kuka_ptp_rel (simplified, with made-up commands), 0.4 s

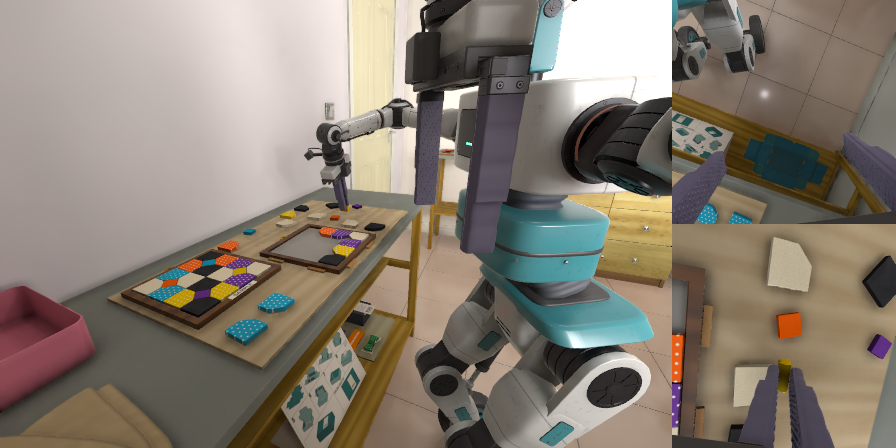R joints 110 66 -116 106 -91 98 67, 393 -426 879, -16 -28 -95, -46 -82 33, 12. L joints 122 67 -83 118 120 -115 59, 321 300 1082, 0 0 -100, 0 100 0, 128. Torso joints 305. Base. Camera 440 590 1180, -2 -94 -34, -100 3 -4

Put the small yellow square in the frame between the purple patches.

R: PTP_REL {A1 -5.85, A2 -17.09, A3 4.33, A4 -10.48, A5 13.01, A6 1.68, A7 30.08}
R: GRIP(8.4)
